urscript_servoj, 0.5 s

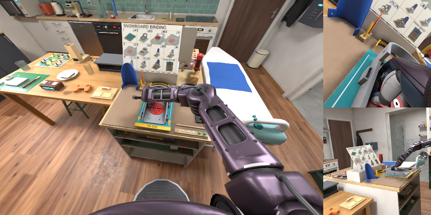R joints 83 -1 -114 62 52 -59 98, 610 71 36, 3 8 -100, 97 -22 1, 8, tips 14 20 90, 16 46 92, 5 36 62, -8 34 55, -18 33 50. Torso joints 719. Base. Head 0 50. Camera 128 -1 575, 64 0 -77, 0 -100 0
servoj([1.4415, -0.0106, -1.9917, 1.0844, 0.9119, -1.0261, 1.7184])
rq_move(228)
set_thumb([0.014, 0.020, 0.090])
set_index([0.016, 0.046, 0.092])
set_middle([0.005, 0.036, 0.062])
set_ring([-0.008, 0.034, 0.055])
set_little([-0.018, 0.033, 0.050])
set_torso([0.719])
set_base([0.000, 0.000, 0.0000])
set_head([0.0044, 0.8776])

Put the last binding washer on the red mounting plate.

servoj([1.4408, -0.0114, -1.9916, 1.0816, 0.9129, -1.0250, 1.7165])
rq_move(255)
set_thumb([0.014, 0.026, 0.088])
set_index([0.016, 0.042, 0.089])
set_middle([0.005, 0.036, 0.059])
set_ring([-0.008, 0.034, 0.052])
set_little([-0.017, 0.033, 0.048])
set_base([0.000, 0.000, -0.0003])
